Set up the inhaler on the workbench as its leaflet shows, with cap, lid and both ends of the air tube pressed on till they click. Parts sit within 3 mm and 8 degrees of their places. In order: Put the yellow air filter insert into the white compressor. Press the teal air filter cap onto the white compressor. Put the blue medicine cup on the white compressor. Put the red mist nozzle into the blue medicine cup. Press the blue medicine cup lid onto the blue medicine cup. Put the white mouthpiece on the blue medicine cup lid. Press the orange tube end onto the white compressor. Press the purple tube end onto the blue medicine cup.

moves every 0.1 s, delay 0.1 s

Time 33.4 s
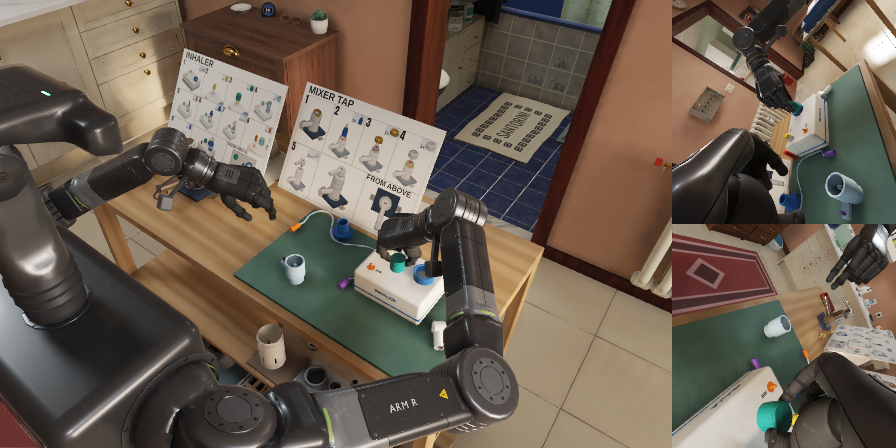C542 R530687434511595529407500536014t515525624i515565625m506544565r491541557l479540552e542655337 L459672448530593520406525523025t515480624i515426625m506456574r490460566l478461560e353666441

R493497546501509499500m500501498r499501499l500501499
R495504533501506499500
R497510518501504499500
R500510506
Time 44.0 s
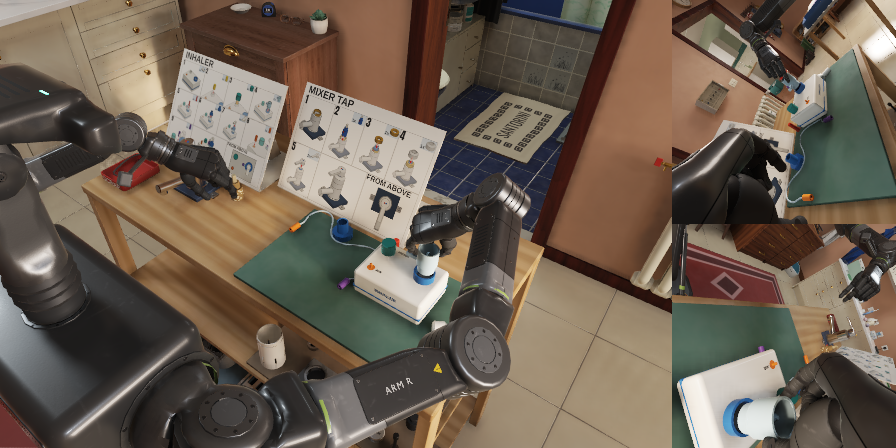C542 R545683432506594535401500515025t514517624i515569625m507545562r490543556l478542551e540648345 L436672466530593520406525523034t515487624i515420625m506456574r490460566l478461560e331652434

R499505499
R500506499e501497499
R500506499
R500508498
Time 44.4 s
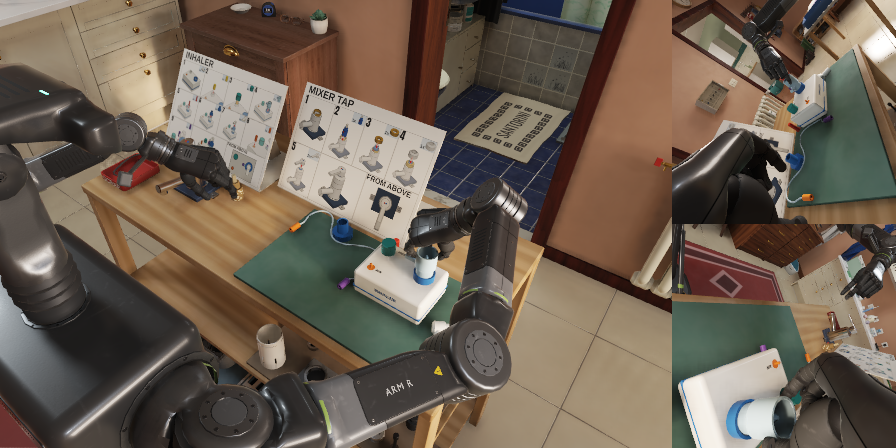C542 R544685432506594534401500516025t514517624i515569625m507545562r490543556l478542551e540649344 L436672466530593520406525523034t515487624i515420625m506456574r490460566l478461560e331652434

R500510498
R501509499
R500507499
hold
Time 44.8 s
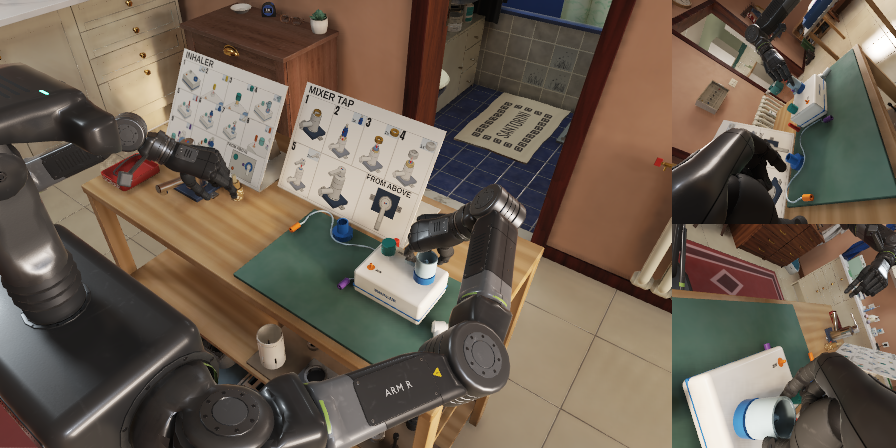C542 R544688432506594534401500516025t514517624i515569625m507545562r490543556l478542551e540650344 L436672466530593520406525523034t515487624i515420625m506456574r490460566l478461560e331652434

hold
hold
Rt501512498i501489498 L510503498t500494500i500505500
Rt501500500i500499500 L521506498501500501500
Rt500499500i500501500 L535509498502500502500t500495500i500505500
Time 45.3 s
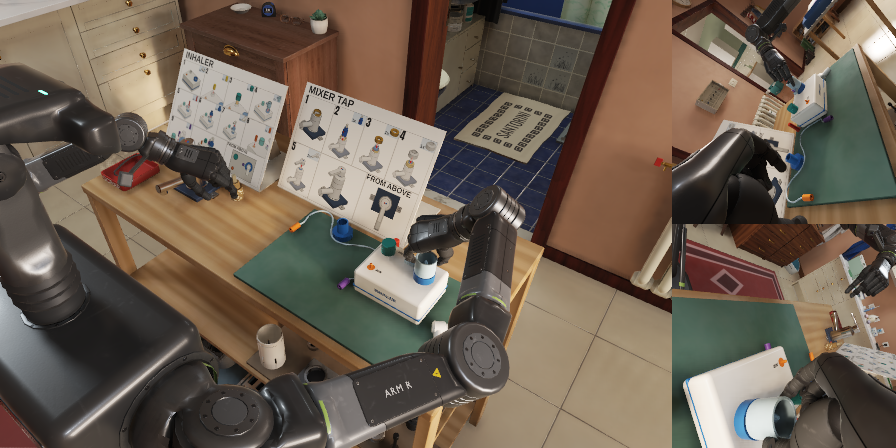C542 R544689432506594535401500516025t514517624i515569625m507545562r490543556l478542551e540651344 L437672466530593520406525523032t515486624i515421625m506456574r490460566l478461560e333653434

Rt500499500i500501500 L545510498503500503500
R501502499t500499500i500502500 L551511497503500503500t500493499i500507499m500500498r500500498l501500498
Rt500498500i500502500 L552512497503500503500t500501500i500501500m500500501r500501500l501500500
Rt501493500i501511500m500499504r500500503l500499503 L551513497504500503500t500497500i500504500m500501500r500500499l500500499
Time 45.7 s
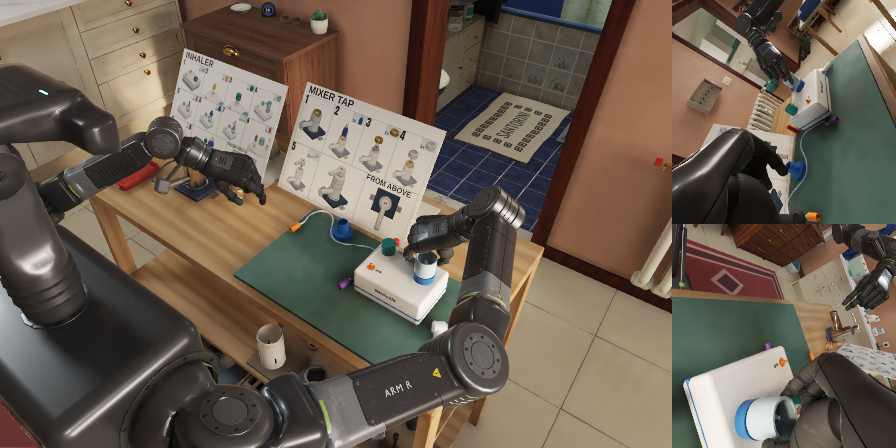C542 R544689432506594534401500516029t514515625i515572625m507545562r490543556l478542551e540651344 L455677466526594523405521524023t515479624i515427625m506456573r490460566l479461559e351664442

Rt501494500m500498507r500499504 L551513497504499503500t500502500i500498500m500500501r500500501l500500501
Rt500498500m500498507r500498507l501498506 L551513497504499503500
R500498498t500501500m500500506l500499503 L552513498504500503500t500501500
R500486493500501500500m500500505r500501503l500500503 L552513498503500503500
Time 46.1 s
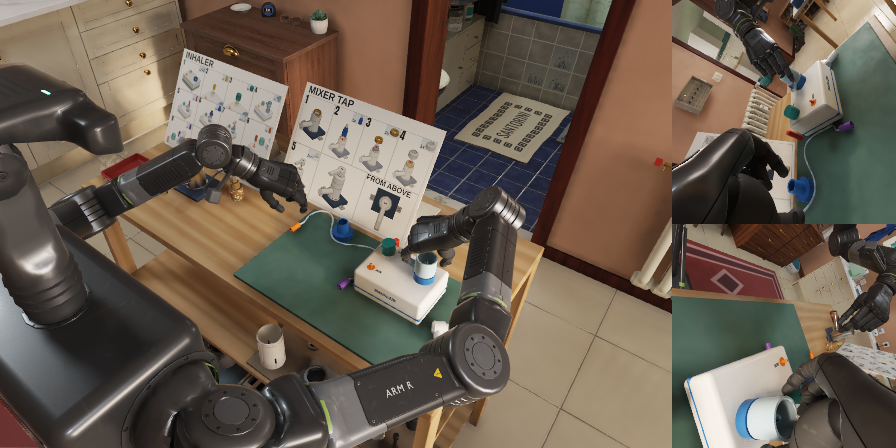C542 R544689432506594534401500516038t515509625i515582625m507543569r490541560l478540555e540651344 L477682465521594528404514525022t515479624i515427625m506457574r490460566l479461559e374669445

R501475486500504501500r500500502l500500502 L551513497503500503500
R506478474501509503500r500500502 L550513497504500502500
R509488463502514504500 L551513498504500502500
R511493457502517505500r500499501l501500501 L552514498503500503500
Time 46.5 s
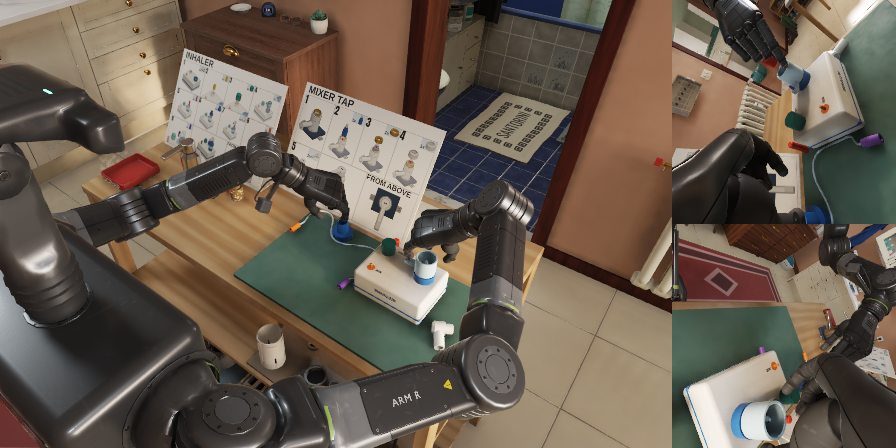C542 R545682427506594534403499522037t515511625i515582625m507543574r490541565l478540558e544650336 L499687465517593532404508525023t515479624i515426625m506456574r490460566l479461560e396669445

R511494458501517506500r500499501e512502446 L551513497503500503500
R511494459501516506500 L551514498503500502500
R510494460501516505500l500499501 L548515500503499502500
R510494459502517505500 L538517501503499501500
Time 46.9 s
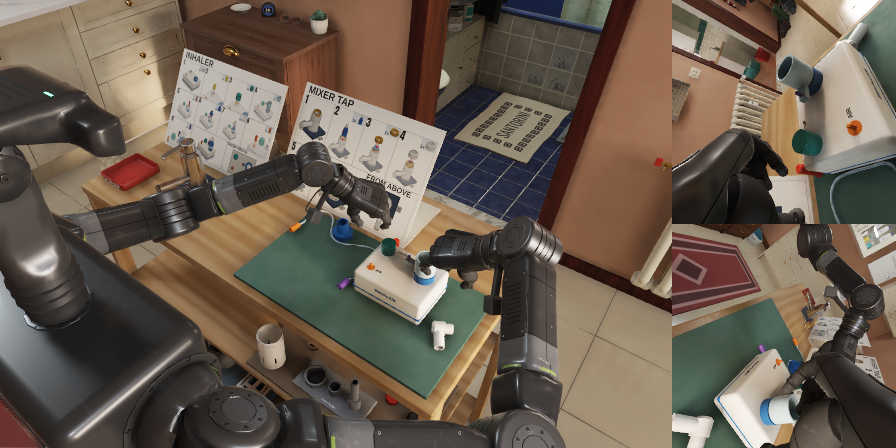C542 R551678409508593535412491546037t515511625i515582625m507543574r490540566l479540559e549652312 L522692464512593536403502526023t515479624i515426625m506456574r490460566l479461560e419664439

R510494460502517505500 L524517502502500500500
R510494459501517505500 L510513502501500500500
R510493460501516505500
R510494460502516505500 L498502501
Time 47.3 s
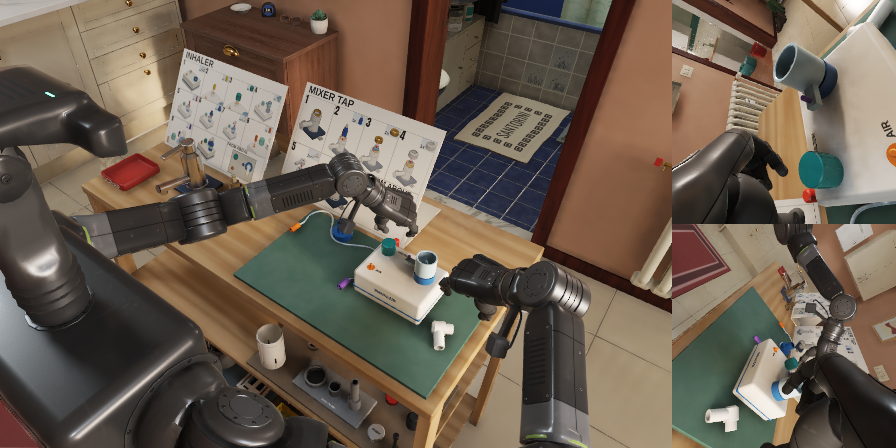C542 R555676393510593535425484564037t515511625i515582625m507543574r490540566l478539560e548649289 L534698464510592538403499526023t515479624i515426625m506456574r490460566l479461560e432660432

R510494460502516505500
R509495464501515505500
R508496470501512504500
R505498479500509503500
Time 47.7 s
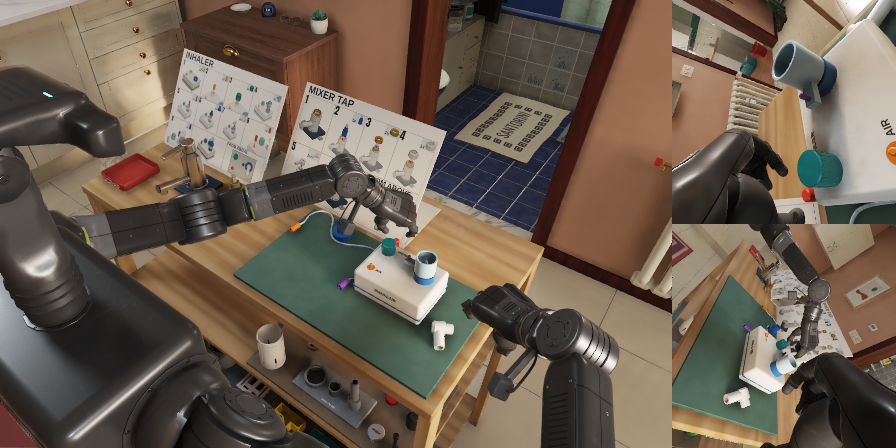C542 R560673374512593534446477581037t515511625i515582625m507543574r490540566l478539560e543639268 L534698464510592539403500525023t515479624i515426625m506456574r490460566l479461560e432660432

R503498487500505502500
R500500494500502501500
hold
hold
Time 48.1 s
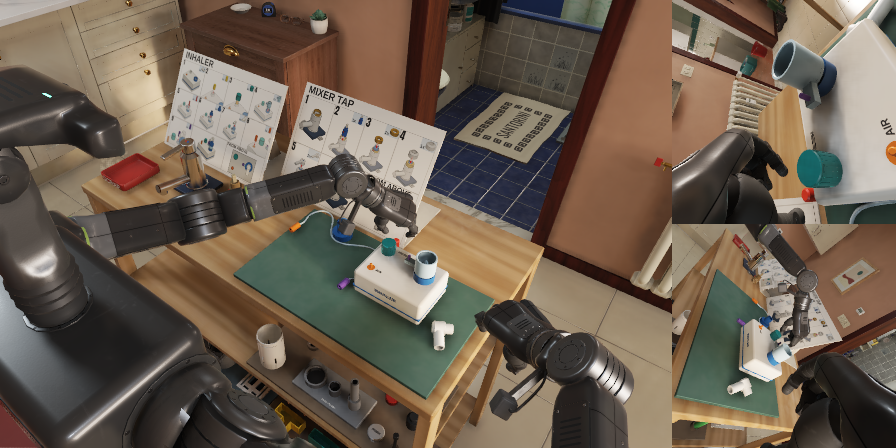C542 R562672368512593534454475585037t515511625i515582625m507543574r490540566l478539560e540631262 L534699465510592539403500525023t515479624i515426625m506456574r490460566l479461560e432660432

R499500500500500499500
hold
hold
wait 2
R498500500 L498500501
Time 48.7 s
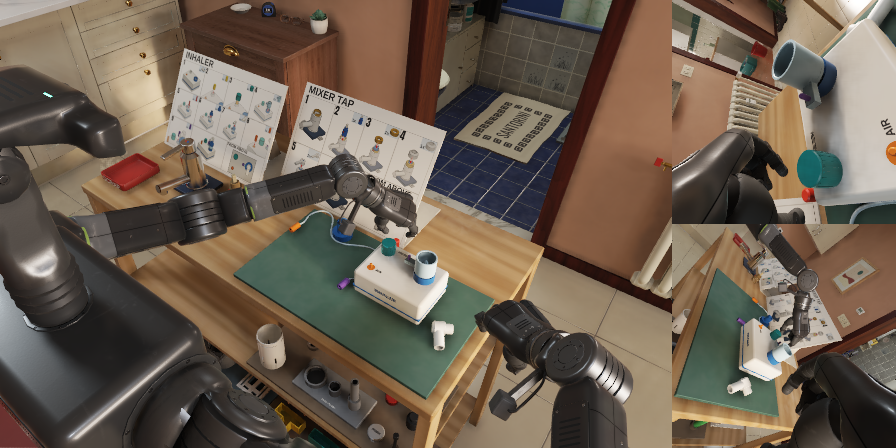C542 R562672368512593534454475585037t515511625i515582625m507543574r490540566l478539560e540631262 L534699465510592539403500525023t515479624i515426625m506456574r490460566l479461560e432660432

R497500500
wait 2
R498501500
hold
L499505501t500496500i500504500
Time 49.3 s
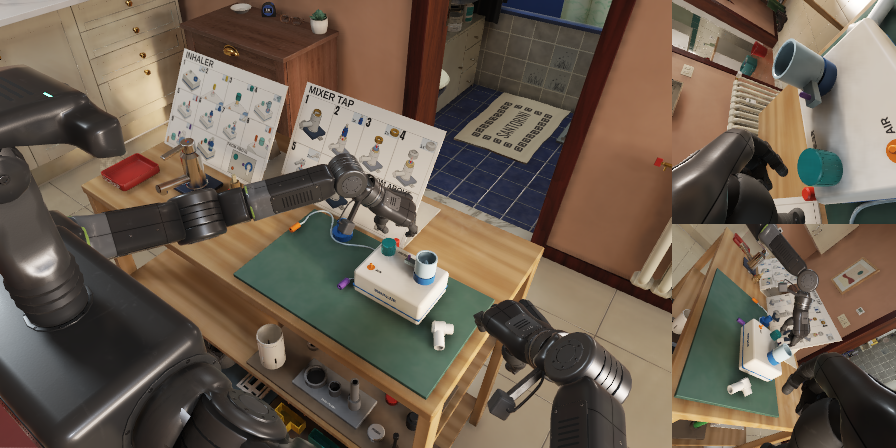C542 R562672368512593534454475585037t515511625i515582625m507543574r490540566l478539560e540631262 L534698465510592539403500525023t515479624i515426625m506456574r490460566l479461560e432660432

L499513503
L499518503t500496500
L500517503t500497500i500504500
L500514503t500497500
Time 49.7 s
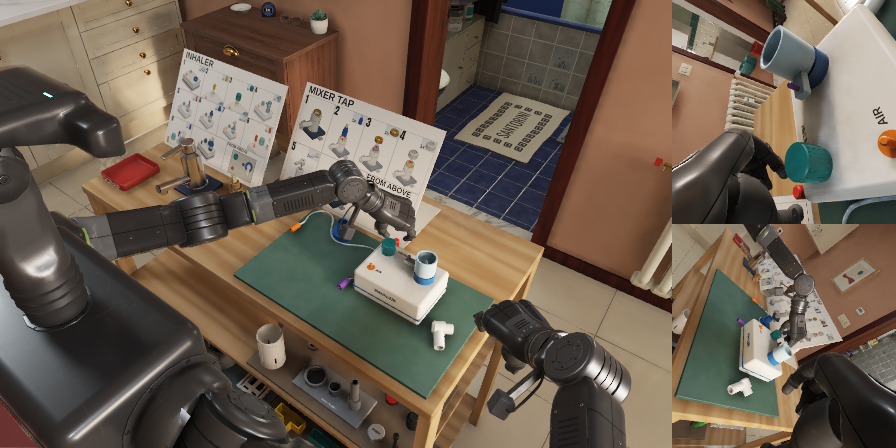C542 R562672368512593534454475585037t515511625i515582625m507543574r490540566l478539560e540631262 L534704466510592538403500525017t515475624i516430625m506456574r490460566l479461560e433661431

L499510502t500497500i500504500
L499507501t500497500i500504500
L499504500t500497500
Lt500497500i500504500e500494503
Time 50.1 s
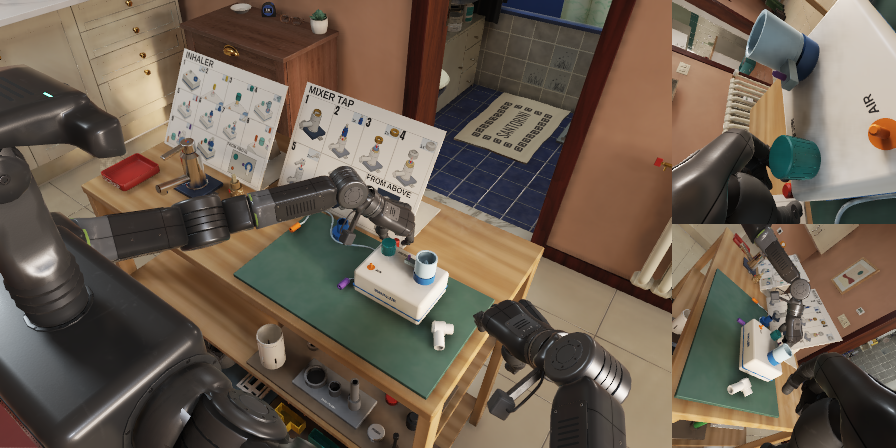C542 R562672368512593534454475585037t515511625i515582625m507543574r490540566l478539560e540631262 L534708467510592539403500525011t515472624i516435625m506456574r490460566l479461560e434661430

L499500500t500497500i500504500
Lt500497500i500504500
L499501500t500497500i500504500
L499493499t499496500i500505500
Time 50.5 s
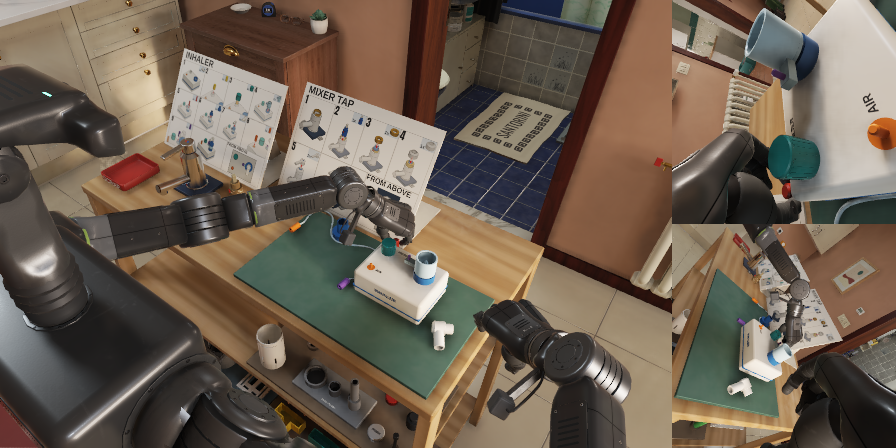C542 R562672368512593534454475585037t515511625i515582625m507543574r490540566l478539560e540631262 L534708467510592539403500525006t516468624i516439625m506456574r490460566l479461560e434660431

L499479499500501500500t500498499i500503499
L500465497500503499500t501494498i501506497m500500498r500500498l500500498
L501457492500507500500t501492497i501507497m500500497r500500497e499480510
L502453488500509500500i501507498m500500497r500500497l501500497e502477509
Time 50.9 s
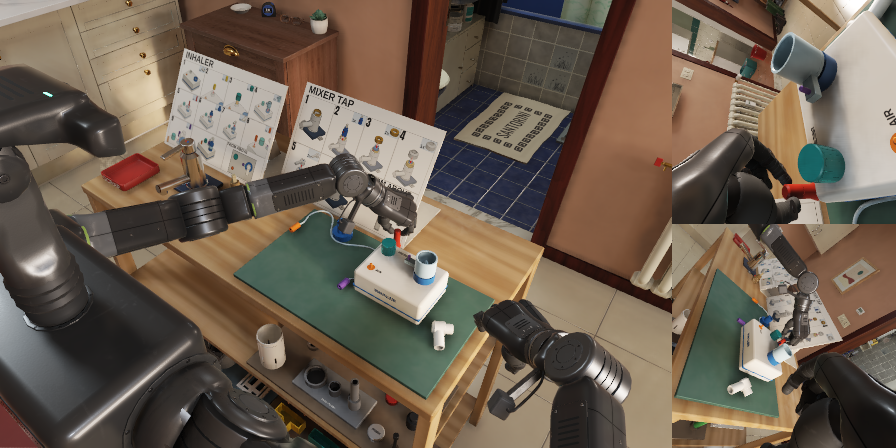C542 R562672368512593534454475585037t515511625i515582625m507543574r490540566l478539560e540631262 L535697466512592538404500528004t515468624i516441625m506456573r490460565l479461559e433658433

L502453486500510500500m500500497r500500497e504476507
L503456482499510500500m500500497r500500497l501499498
L506459477499511500500m500500497r500500497l500500498
L509468468499511500500t501495499i501505498m500500497r500500497l500500498
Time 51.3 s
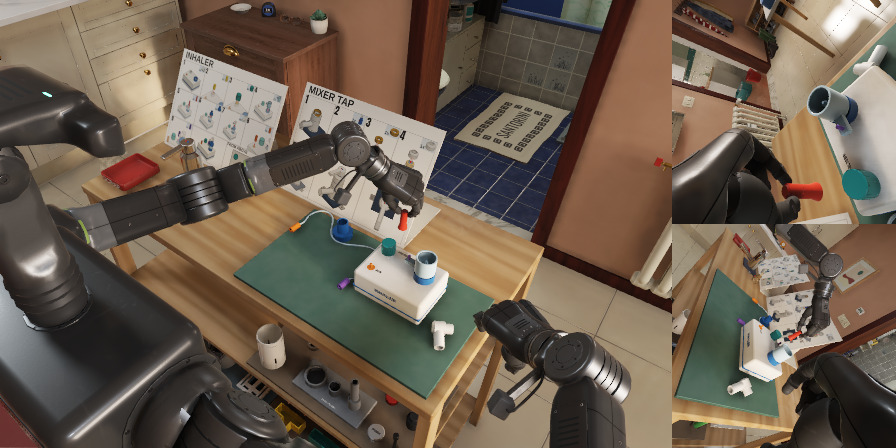C542 R562672368512593534454475585037t515511625i515582625m507543574r490540566l478539560e540631262 L537677459517592536409500542004t515467624i516441625m506456569r490460561l479460556e434650436

L511481460500511500500t500497500i500503499m500500497r500499498l500500498e510483496
L512492455500510500500l500499499e508481498
L512497455500510500500m500501500r499499500e508480497
L510504462499508500500t501495499m500500501l500500501e508484496
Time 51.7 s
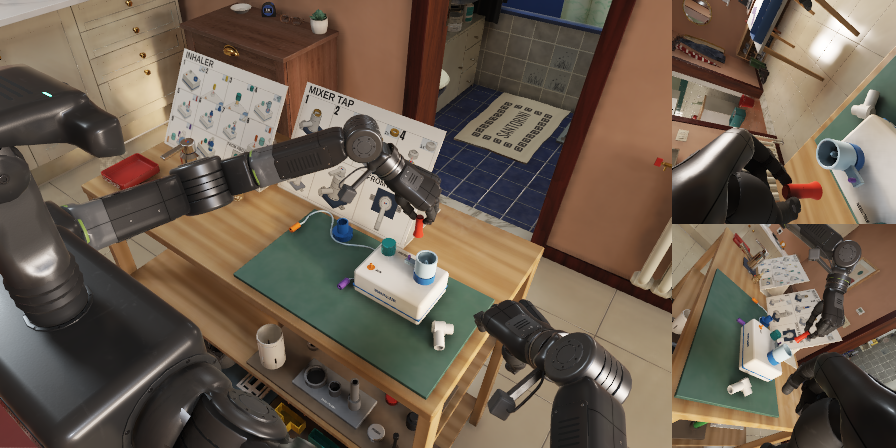C542 R562672368512593534454475585037t515511625i515582625m507543574r490540566l478539560e540631262 L542670441522592533417500556005t515468624i516440625m506456566r490459559l479460553e437643435

L505511476499505500500i501504499e505491497
L502512488t501494498i501505498r500499500l501500500e502496498
Lm500500499
Li501506499r500499499l500500499
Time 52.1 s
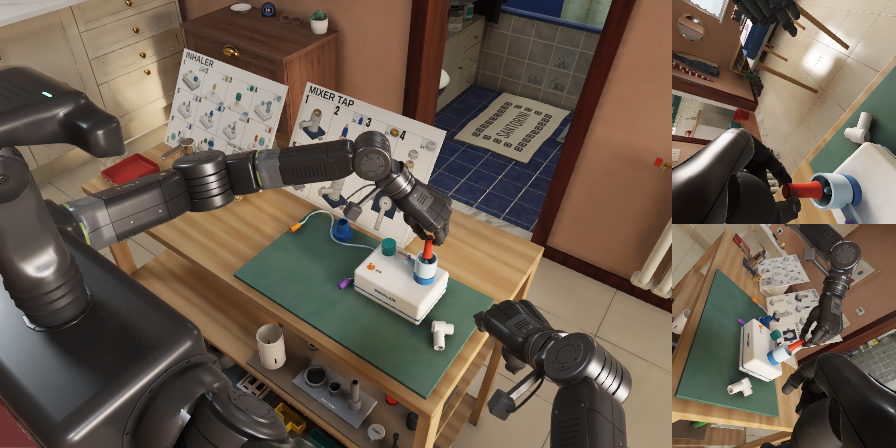C542 R562672368512593534454475585037t515511625i515582625m507543574r490540566l478539560e540631262 L545673432524592531421500561004t515467624i516440625m506456567r490459559l478460554e439639434

L498500500
hold
L498502500
L499503501500500501500
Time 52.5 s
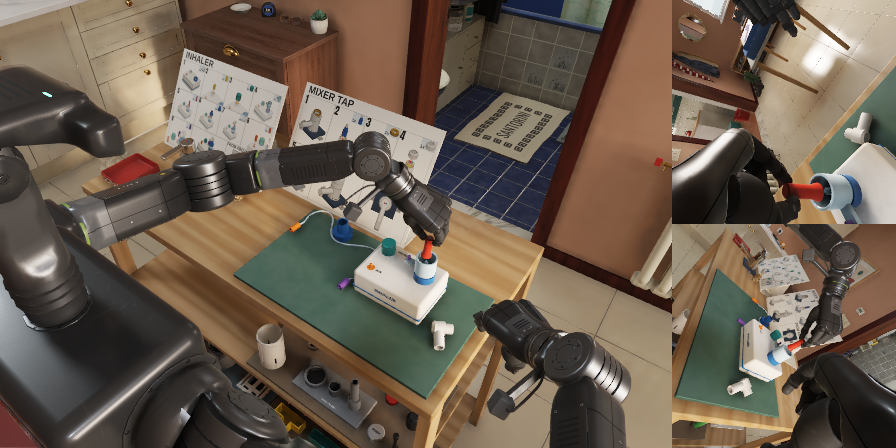C542 R562672368512593534454475585037t515511625i515582625m507543574r490540566l478539560e540631262 L545673432524592531421500561004t515467624i516440626m506456566r490458558l478460553e439639434

L499504501e504490499
L499504500
L498505501
L498506500e501496500
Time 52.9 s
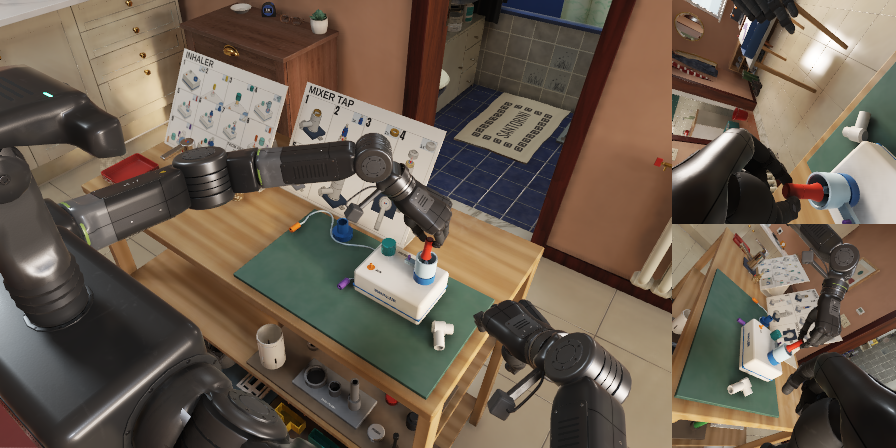C542 R562672368512593534454475585037t515511625i515582625m507543574r490540566l478539560e540631262 L545675432523592531421499561004t515467624i516440626m506456566r490458558l478460553e439638434

L499507500e501494500
L499509500e503496499
L498510499e501497500
L498510499e501497500
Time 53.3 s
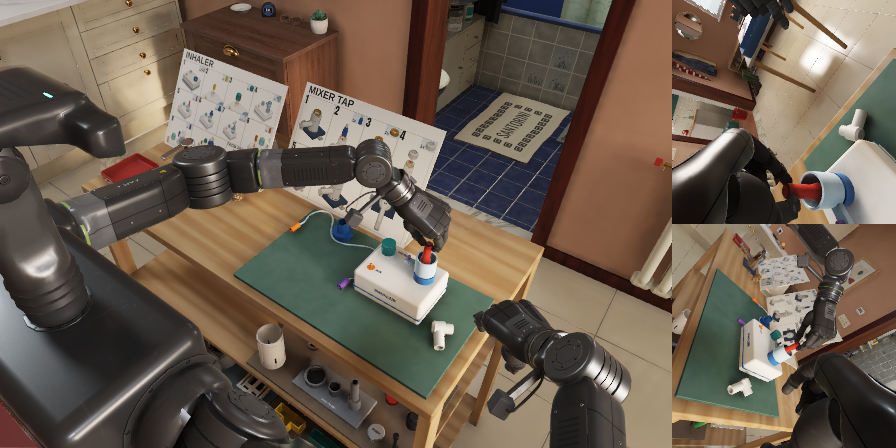C542 R562672368512593534454475585037t515511625i515582625m507543574r490540566l478539560e540631262 L545678432523592531421499561004t515467624i516440626m506456566r490458558l478460553e439637434

L498511500e501498500
L499511500e503500498
L498510500e502499499
L498508499
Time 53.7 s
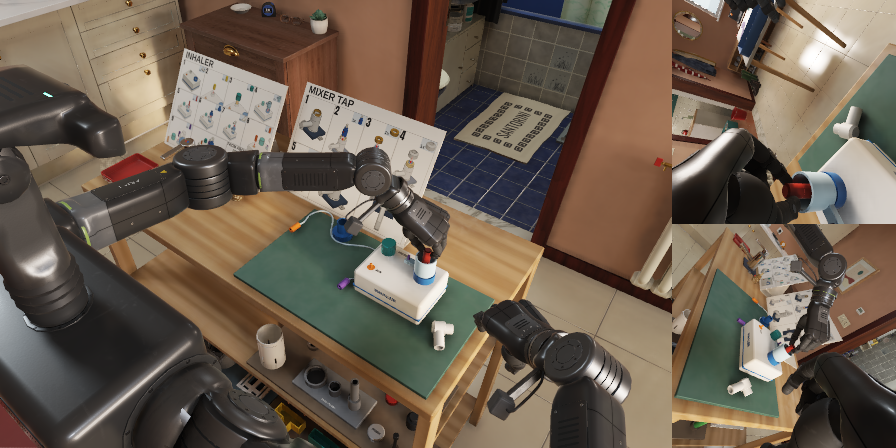C542 R562672368512593534454475585037t515511625i515582625m507543574r490540566l478539560e540631262 L545683432523592531421499561004t516467624i516440626m506456566r490458558l478460553e439637434

L498505500
hold
hold
Lt500497499i500503499
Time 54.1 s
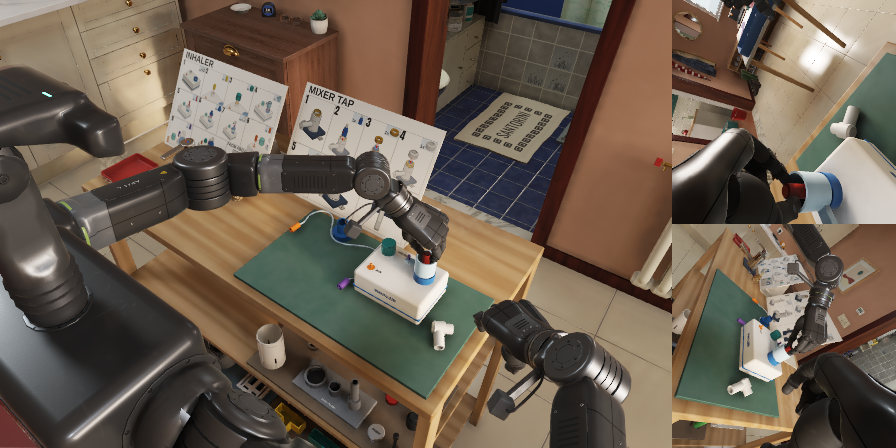C542 R562672368512593534454475585037t515511625i515582625m507543574r490540566l478539560e540631262 L545684432523592531421500561004t515467624i516440626m506456566r490458558l478460553e439638434

Lt500499500i500501500
Lt500501500i500499500
Lt500502500i500498500
Lt500503500i500497500
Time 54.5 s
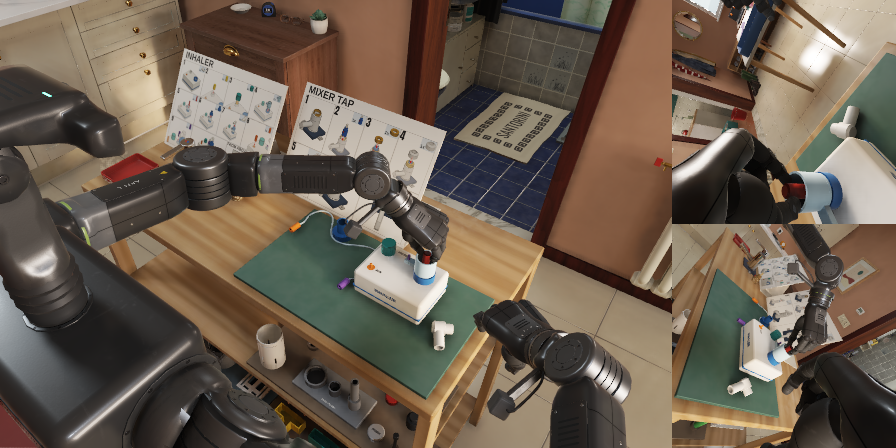C542 R562672368512593534454475585037t515511625i515582625m507543574r490540566l478539560e540631262 L545684432523592531421499561005t515468624i516439626m506456566r490458558l478460553e439638434

Lt500504500i500497500
Lt500511501i499488500m500500502r500500502l500500502
Lt500520501i499480500m500500505l501502503
Lt500526500i499474499m500500505l501502503
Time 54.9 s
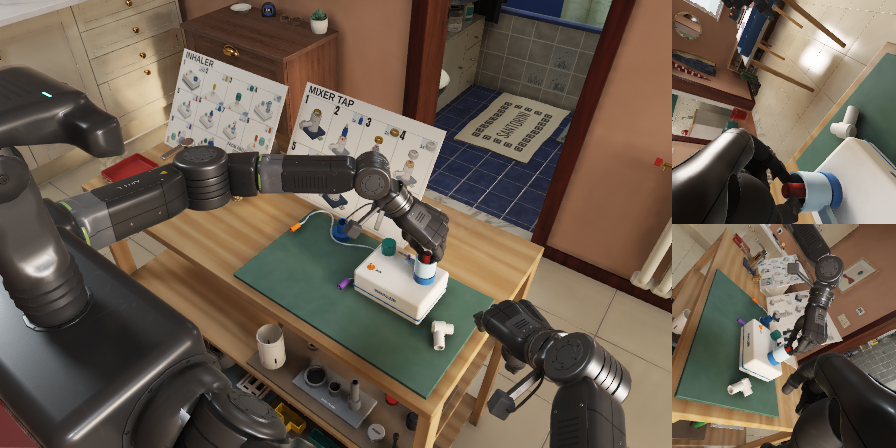C542 R562672368512593534454475585037t515511625i515582625m507543574r490540566l478539560e540631262 L545684432523592531421500561008t515470623i516437624m506456567r490458560l478460554e439638434

Lt501527500i499474500m500500505r500500502l501501503
Lt500505500
Lt500495500i500494500m500500502r500500502
Lt500492501i500507501r500500502l500500502
